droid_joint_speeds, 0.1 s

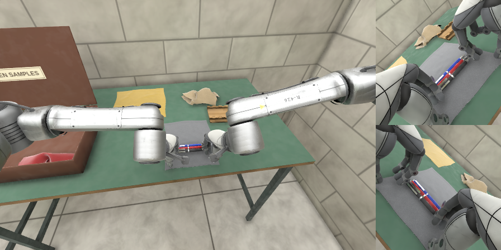R joints 83 63 -92 129 -138 62 -95, 499 -143 855, 2 0 -100, 96 28 2, 25, tips 15 30 134, 25 72 136, 7 71 135, -11 44 71. L joints 73 40 -74 121 -138 82 -98, 499 5 854, 1 0 -100, -96 28 -1, 25, tips 15 -30 135, 25 -71 135, 7 -71 135, -11 -72 131. Torso joints 667. Base. Camera 135 -10 1371, 72 -9 -69, -12 -99 0

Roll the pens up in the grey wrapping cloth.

[-0.04, -0.02, -0.01, -0.04, -0.05, -0.03, -0.01, 0.76, 0.000, 0.000, 0.000, 0.000, 0.000, 0.000, 0.000, 0.000, 0.000, 0.000, 0.000, 0.000, -0.03, -0.02, -0.03, -0.05, -0.04, -0.04, -0.02, 0.76, 0.000, 0.000, 0.000, 0.000, 0.000, 0.000, 0.000, 0.000, 0.000, 0.000, 0.000, 0.000, -0.002, 0.000, 0.000, 0.00]
